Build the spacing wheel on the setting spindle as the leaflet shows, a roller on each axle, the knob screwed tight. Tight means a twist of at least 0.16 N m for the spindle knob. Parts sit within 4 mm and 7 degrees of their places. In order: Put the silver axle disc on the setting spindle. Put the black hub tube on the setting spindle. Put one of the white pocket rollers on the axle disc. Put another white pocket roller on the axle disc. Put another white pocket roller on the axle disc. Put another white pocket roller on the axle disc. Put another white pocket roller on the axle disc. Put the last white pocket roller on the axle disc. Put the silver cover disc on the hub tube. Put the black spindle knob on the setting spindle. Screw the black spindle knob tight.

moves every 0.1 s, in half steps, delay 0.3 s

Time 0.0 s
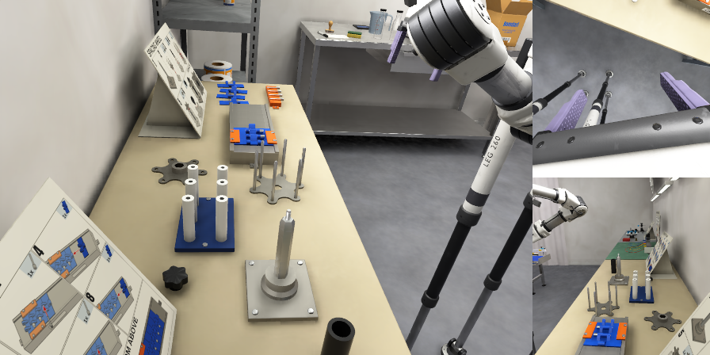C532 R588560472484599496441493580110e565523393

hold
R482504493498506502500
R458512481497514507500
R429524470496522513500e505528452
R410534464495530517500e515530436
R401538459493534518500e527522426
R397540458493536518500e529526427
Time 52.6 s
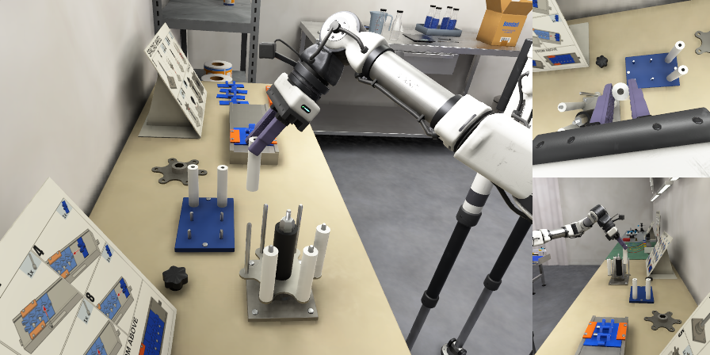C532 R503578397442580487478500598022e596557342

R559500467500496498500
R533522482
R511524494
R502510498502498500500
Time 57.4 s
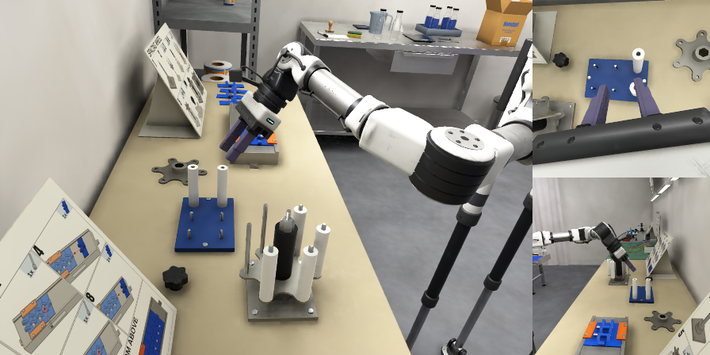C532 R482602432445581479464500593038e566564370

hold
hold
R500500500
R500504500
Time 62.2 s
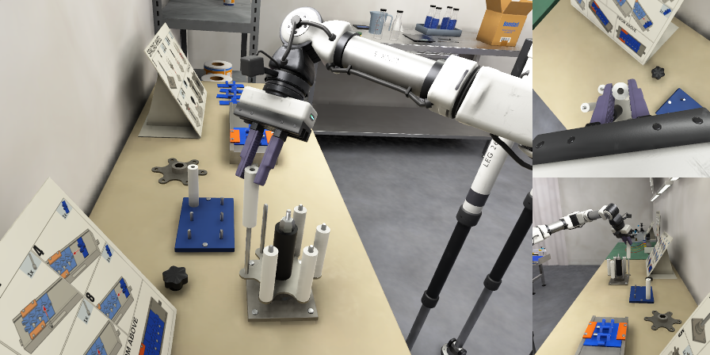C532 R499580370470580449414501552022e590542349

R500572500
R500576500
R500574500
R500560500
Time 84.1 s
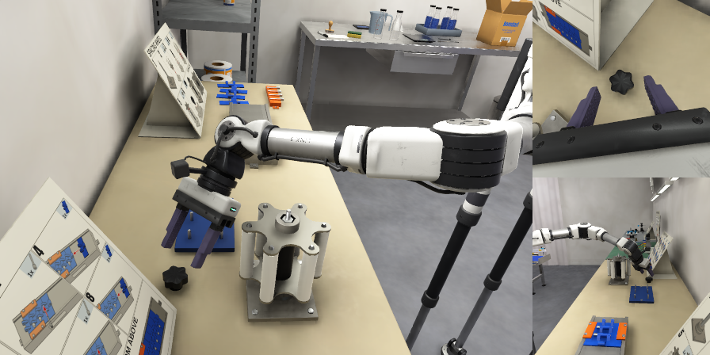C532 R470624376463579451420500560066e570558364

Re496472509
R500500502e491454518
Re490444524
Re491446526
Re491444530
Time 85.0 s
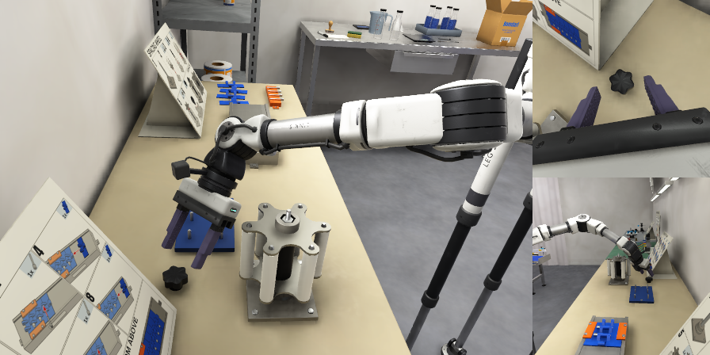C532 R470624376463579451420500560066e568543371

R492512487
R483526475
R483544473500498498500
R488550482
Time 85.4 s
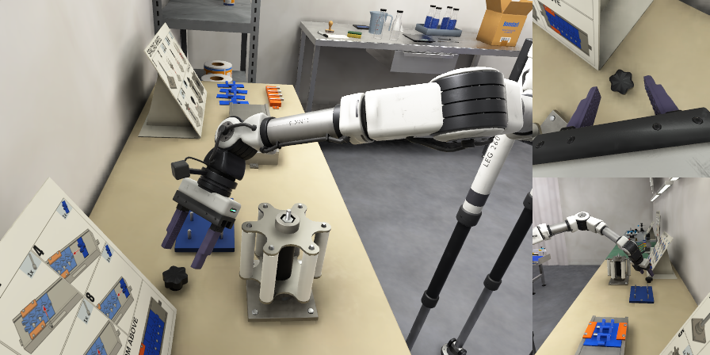C532 R470625375463579451420500560066e568544371

R495546493
R499532496
R500516500
hold
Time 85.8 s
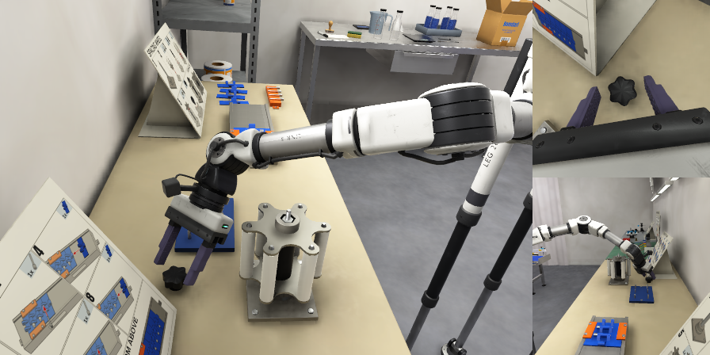C532 R467634371464579451420501560066e566551372

hold
R500500502500500500460
R500500500500500500460
R500500500500500500460
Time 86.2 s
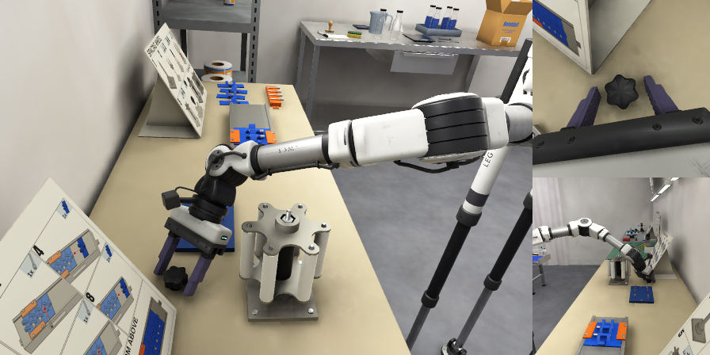C532 R467636371464579451420501560066e565552372

hold
R500500500500500500460
R500500500500500500460
R500496500500500500490
R500470500500500500490
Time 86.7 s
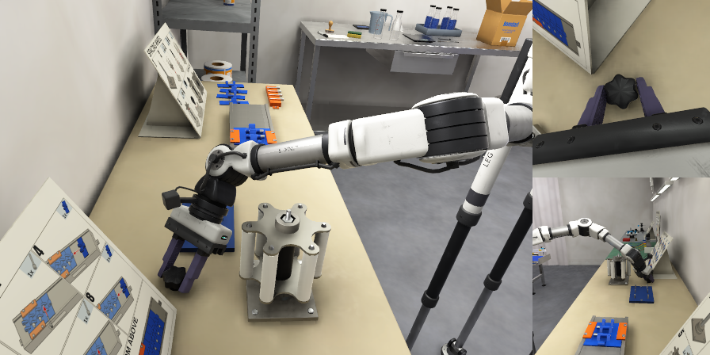C532 R467636371464579451420501560043e565552372

R500438500500500502490e510458498
R504404499500502502500
R512390500500504500500
R528388499500510498500e544444465
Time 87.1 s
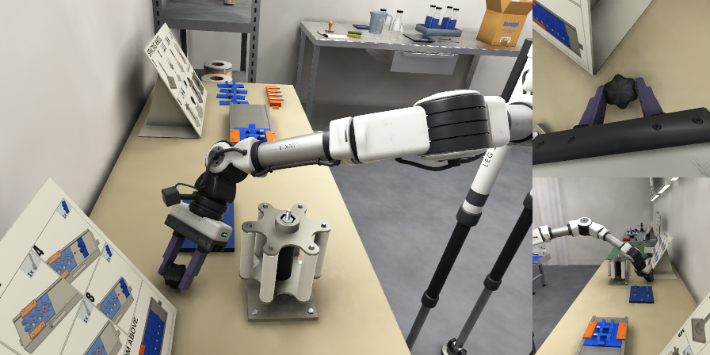C532 R467628371463579451420500560043e566548371

R547396501500516498500e563458444
R567410500500522500500e579478422
R582422501500528500500e595496411
R592432501500532500500e604506412
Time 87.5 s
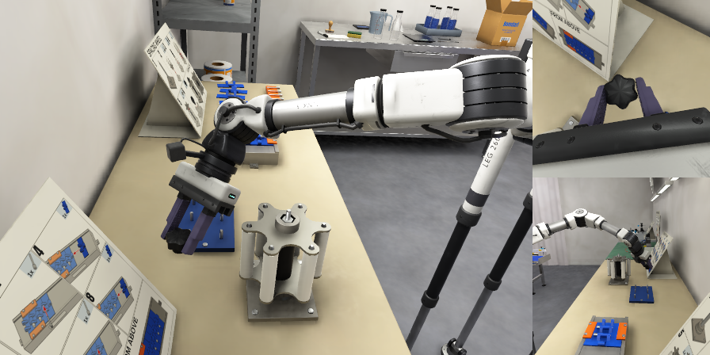C532 R474606371460579454425500566043e575537365

R598438500500534500500e611516416
R598440502502536500500e613506430
R600444502502536500500
R598452504500534500500
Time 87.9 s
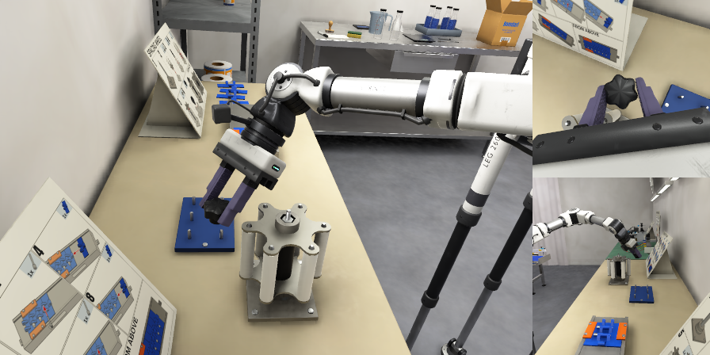C532 R493592372450579464442500581043e595536348

R592468503500532500500
R562500503502522500500
R529530501502510498500
R507534503
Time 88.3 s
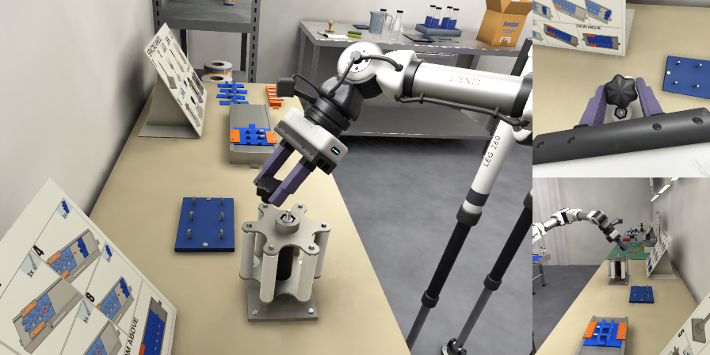C532 R512583372442578477462499593043e618535338

hold
hold
hold
hold
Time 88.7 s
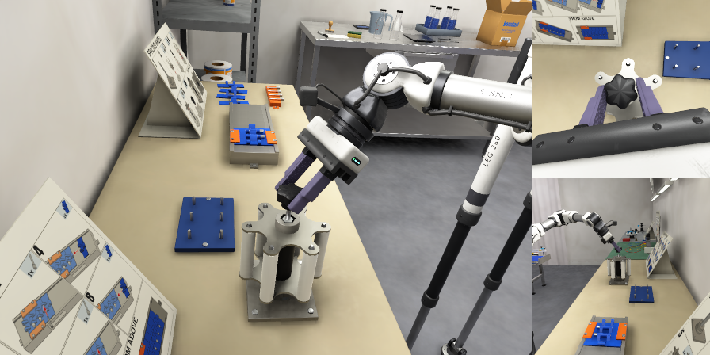C532 R513588373443579479464499593043e622537336

R500506498
R500512498500500502500
R500516498
R500516500
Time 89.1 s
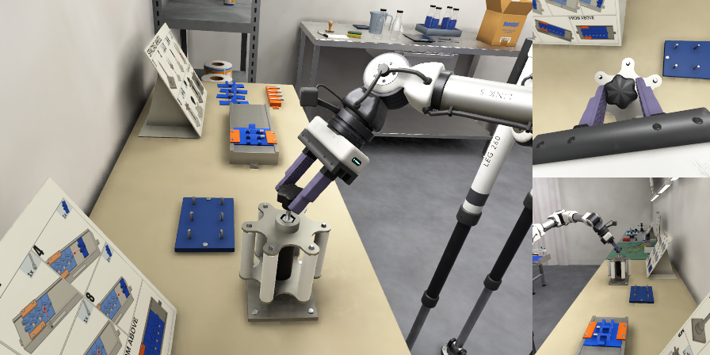C532 R513589373443579479464499593043e622537336

hold
hold
hold
R500504500
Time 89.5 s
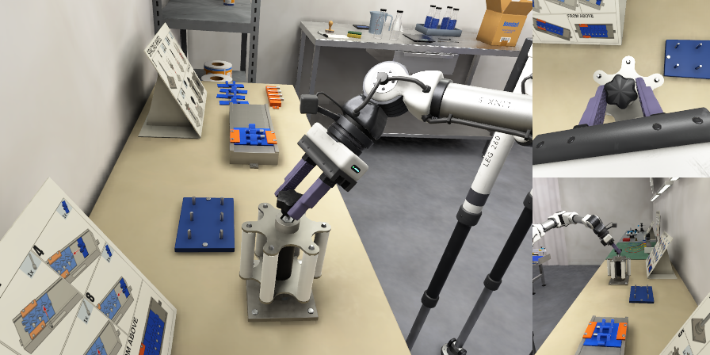C532 R513591372442579479464499593043e622539336

R500510500500502500511
hold
hold
hold
hold
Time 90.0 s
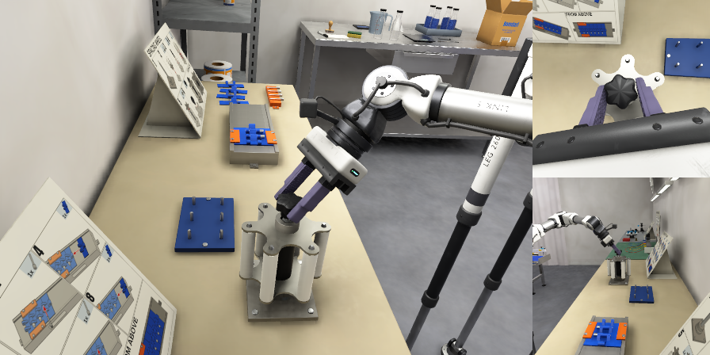C532 R513593373442579479465499594045e622540335

hold
R500500500500498498500
R500502500502500491500
R500502500505500485500
R500504500510500478500
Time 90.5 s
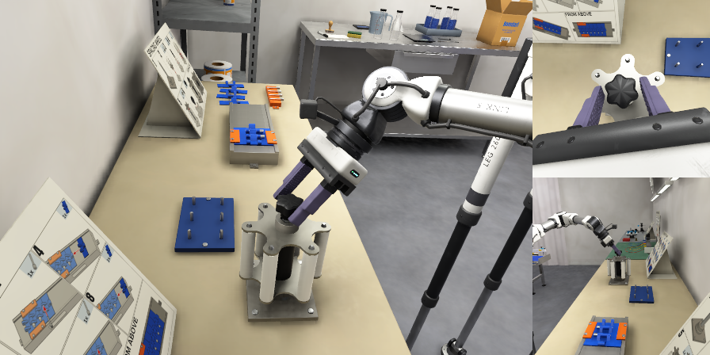C532 R513593372442579479465499594054e622540336

R502502502509500472500
R502502502511500472500
R502502502511500472500
R502502502511500472500
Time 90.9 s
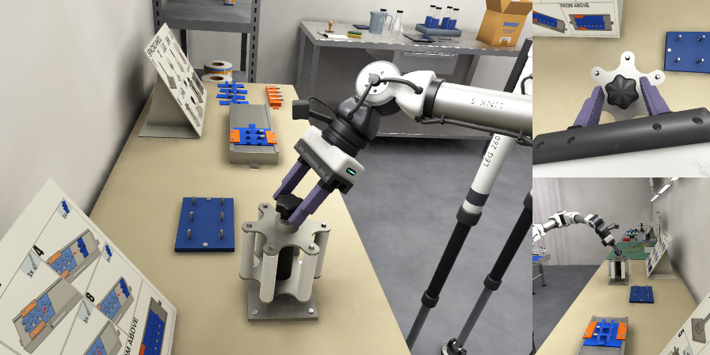C532 R514593372454587484464499593054e618538337

R502502502511500470500
R504502501511500472500
R504500501511500472500
R504500501509500472500
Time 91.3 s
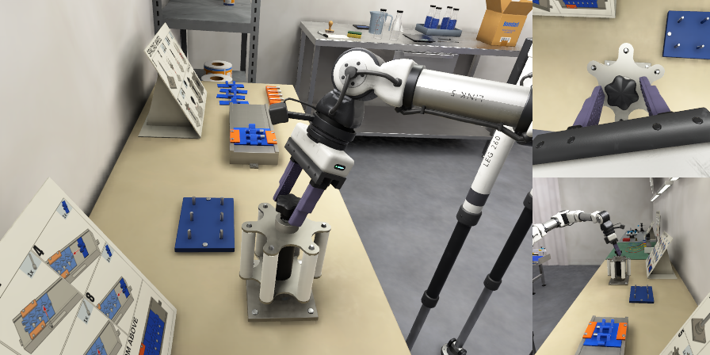C532 R514594373473596491464499593054e611538339

R502500502509500472500
R502500500508500476500
R502500500507500482500
R502500500504500491500
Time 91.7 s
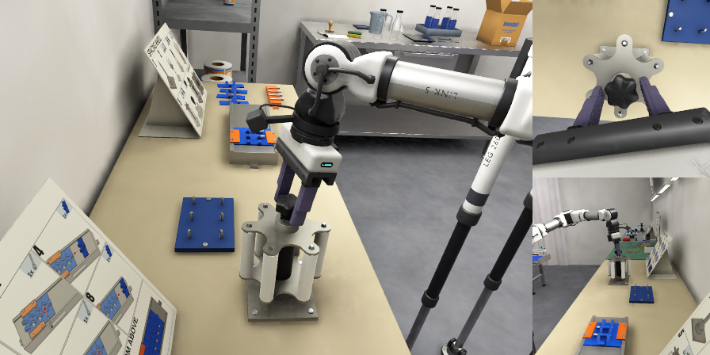C532 R515594373490599497464499593054e603538342

R500500500501500496500
hold
R500500502500500500460
R500500500500500500460
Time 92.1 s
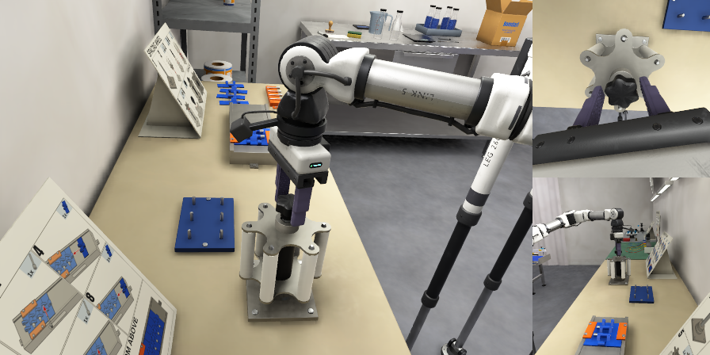C532 R515594373501600501464499593054e600539344

R500500500500500500460
hold
R500500500500500500460
R500500500500500500490
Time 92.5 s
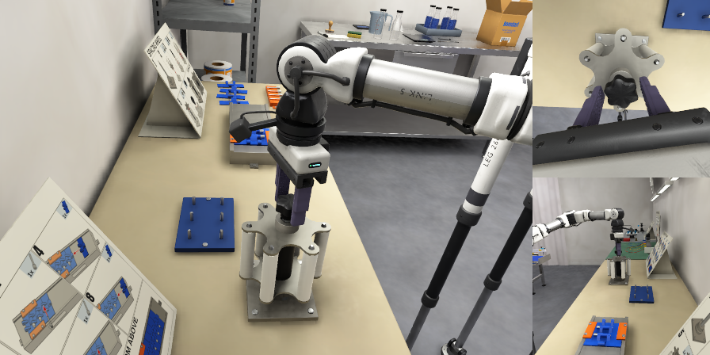C532 R515594373501600501465499594045e600539344

R500500500500500500490
R500502500500500500490
R500502500500508500500
R500504500500544500500
R500504500500586500500
R500504500500610500500
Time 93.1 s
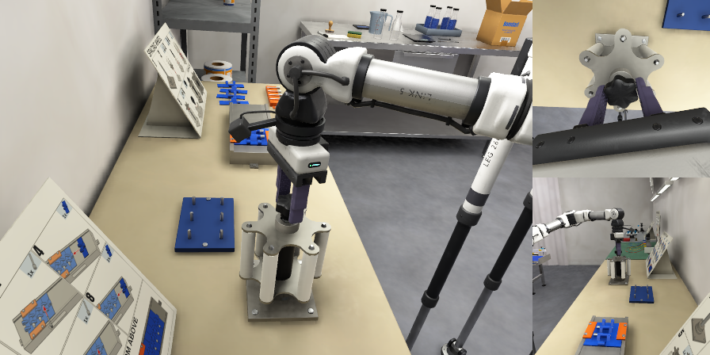C532 R515594373501600501469499595043e600539344

R500504498500616500500
R500502498500618502500
R500502498500618502500
R500502498500618500500
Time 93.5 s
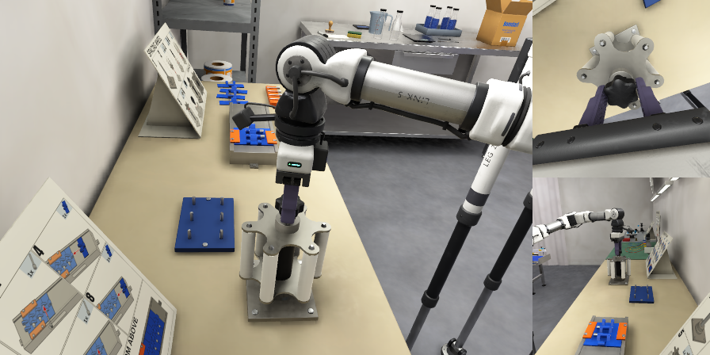C532 R515594373501600501541499591043e599542343

R500502498500616500500
R500502498500616502500
R500502498500616502500
R500502498500616500500
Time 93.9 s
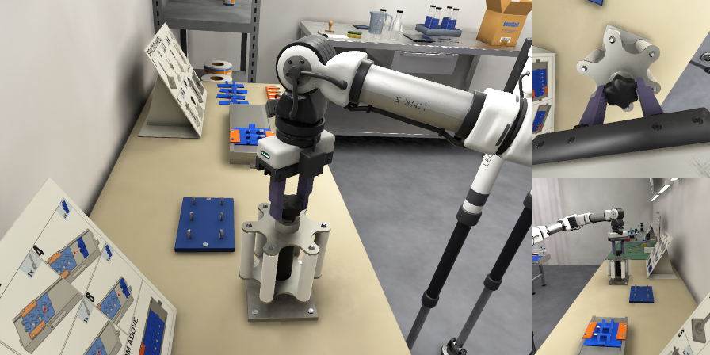C532 R515594373501600501595499533043e598546343

R500502498500616502500
R500502498500616502500
R500502498500616500500
R500502498500614502500
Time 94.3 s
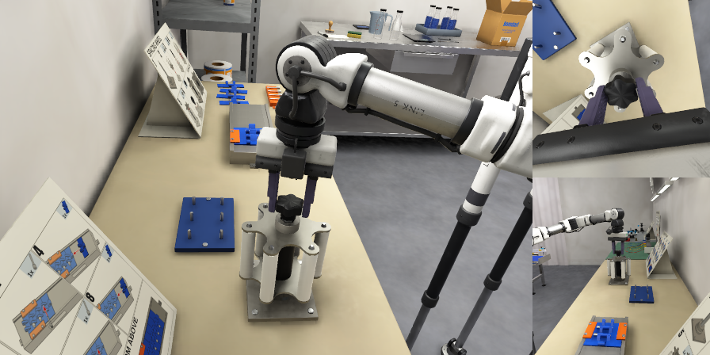C532 R515594373501600501589499454043e598549342

R500502498500614502500
R500502498500616500500
R500502498500610500500
R500502498500572500500
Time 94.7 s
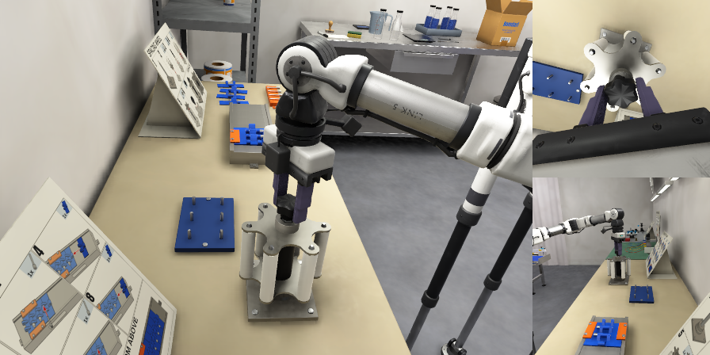C532 R515594373501600500538500408043e597551342

hold
hold
R500502498502500500500
hold
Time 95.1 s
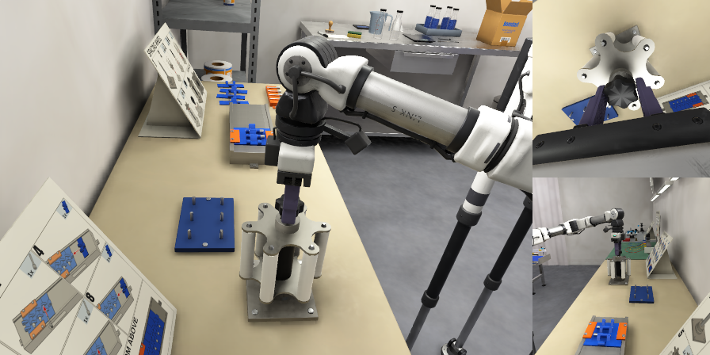C532 R515594373501600500487501401043e597552342

hold
R500502498500498500511
hold
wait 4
R498498502500476500500
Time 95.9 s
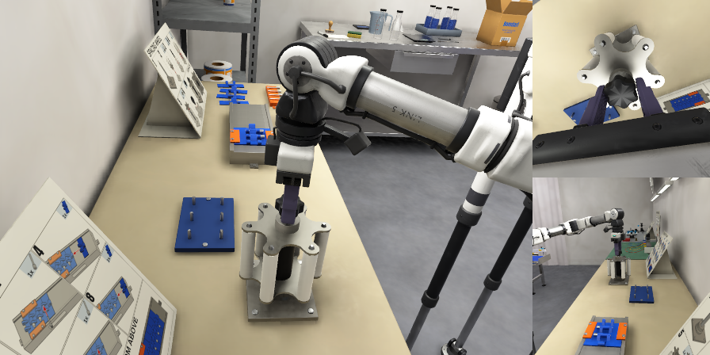C532 R515594373501600500487500401054e597553342

R498500502500434500500e506480501
R500500500500400500500e509466502
R502500500500386500500
R500498500500384500500
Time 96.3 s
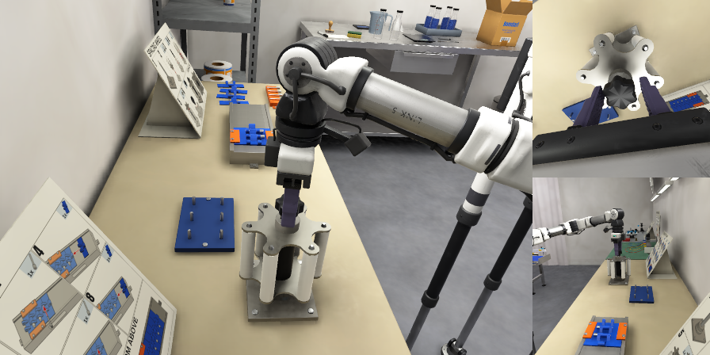C532 R515594373501600501498501400054e597551342

R500500500500384500500
R500500500500384500500
R500500500500384500500
R500500500500384500500
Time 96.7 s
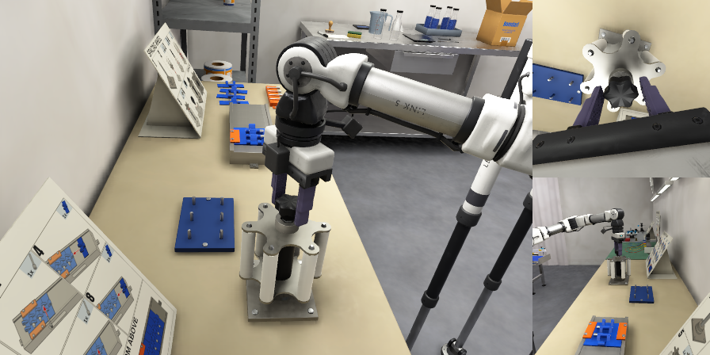C532 R515594373501600500569500428054e598546343

R500500500500384500500
R500500500500384500500
R500500500500384502500e506492499
R500500500500384500500
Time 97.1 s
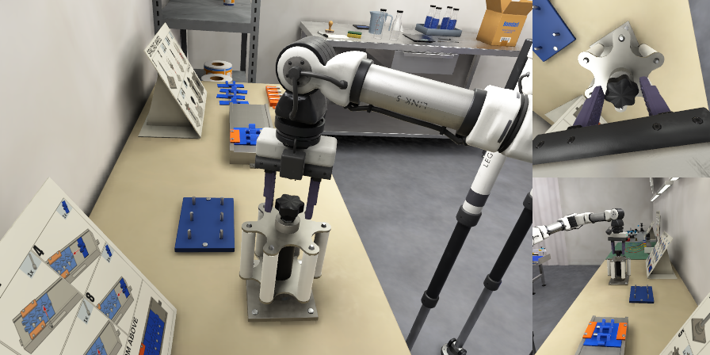C532 R515594373501600500599499510054e599542344

R500500500500384500500
R500500500500384500500
R500500500500384500500
R500500500500384500500
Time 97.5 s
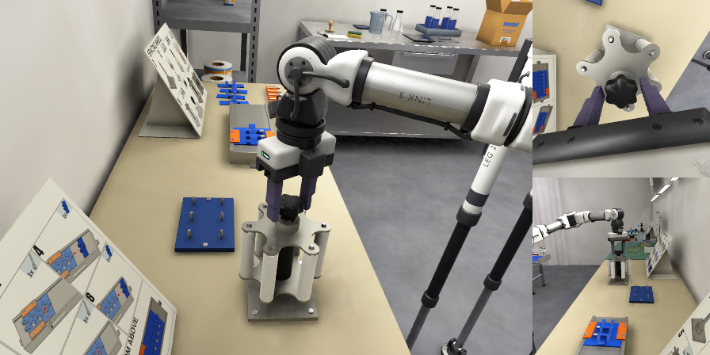C532 R515594373501600501569499573054e599539344

R500500500500384500500
R500500500500384500500e503488504
R500498500500384500500e500500500
R500500500500384500500e499512496
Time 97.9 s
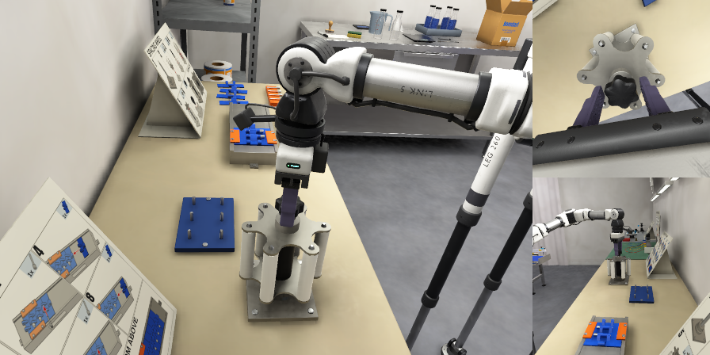C532 R515594373501600501495499600054e600534345

R500500500500384500500
R500502500500384500500e500506498
R500498500500384500500e500504498
R500500500500384500500
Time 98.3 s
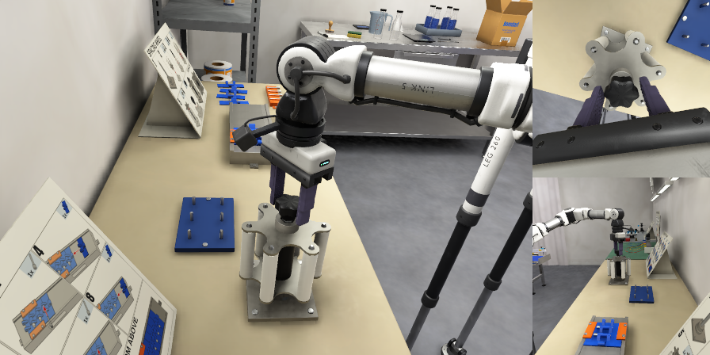C532 R515594373501600501418500557054e600535345

R500500500500384500500e498500500
R500500500500384498500e498506498
R500500500500384500500
R500500500500408500500
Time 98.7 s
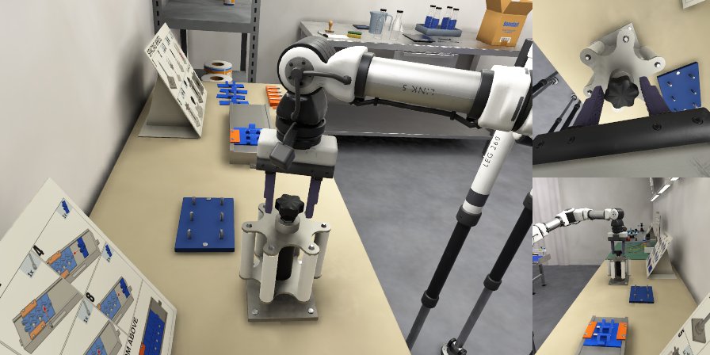C532 R515594373500600501400500490054e600535345

R500500500500450500500
R500500500
hold
R500500500500502500460
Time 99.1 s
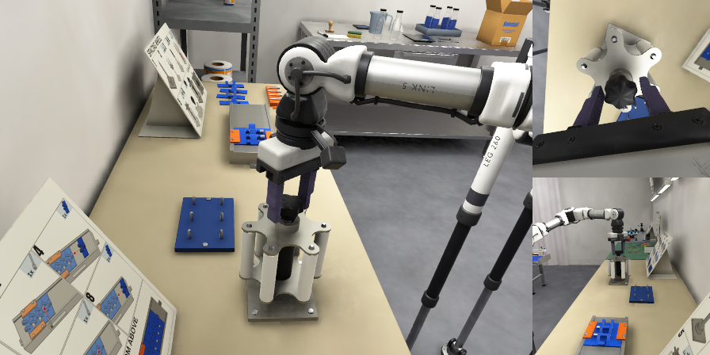C532 R515594373500600501432501427054e600533346

R500500500500502500460
R500500500500500500460
hold
hold
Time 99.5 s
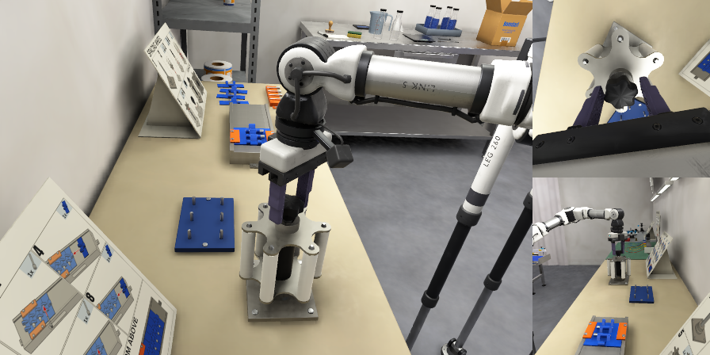C532 R515594373501600501432501427054e600533346

R500500500500500500460
R500500500500500500490
R500500500500500500490
R500500500500524500490
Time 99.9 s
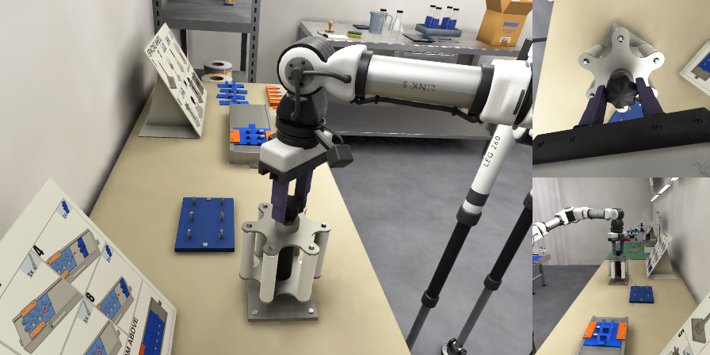C532 R515594373501600501432501427043e600533346

R500500500500568500500
R500500500500602500500
R500500500500616500500
R500500500500616500500
R500500500500618500500
